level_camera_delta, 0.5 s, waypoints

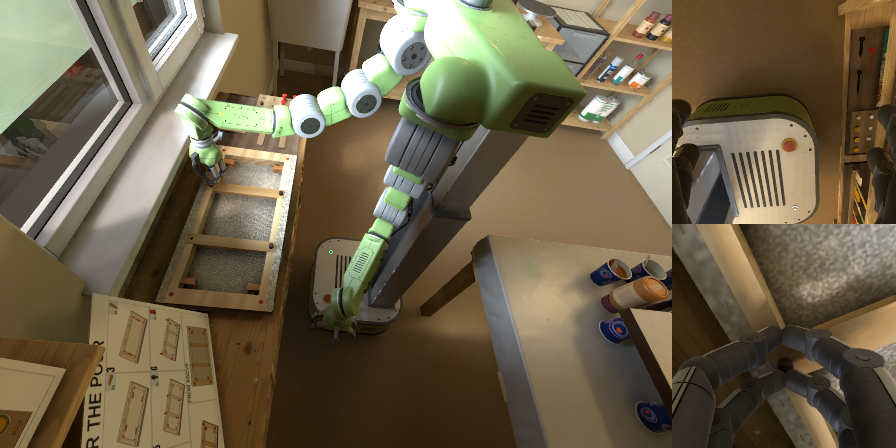R -301 795 697, 0 100 0, 91 0 -41, 0, tips 19 -7 147, 18 5 147, -18 7 145, -18 -6 145. L 143 1064 298, 0 100 0, -99 0 16, 126, tips 18 74 147, 18 -74 147, -18 -74 147, -18 74 147. Base. Camera 1636, 12 82 56, 99 -14 0

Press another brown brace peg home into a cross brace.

R510484540501500499524t500486500i500515500m500513501r500486501 L500500500500501500500 B500500500
